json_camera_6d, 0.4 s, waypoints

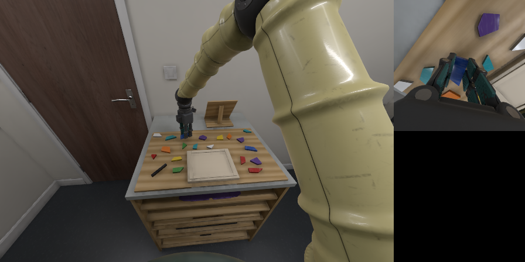R -62 14 779, 0 81 58, 56 48 -67, 26. Base. Camera 532, 0 -82 -58
{"arm": {"position": [-0.062, 0.014, 0.779], "rotation": [0.827, -0.330, 0.455, 0.563, 0.480, -0.674], "gripper": 0.026}, "base": [0.000, 0.000, 0.000]}

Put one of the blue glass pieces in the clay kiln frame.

{"arm": {"position": [-0.042, 0.048, 0.713], "rotation": [0.138, -0.571, 0.809, 0.990, 0.077, -0.115], "gripper": 0.017}, "base": [0.000, 0.000, 0.000]}
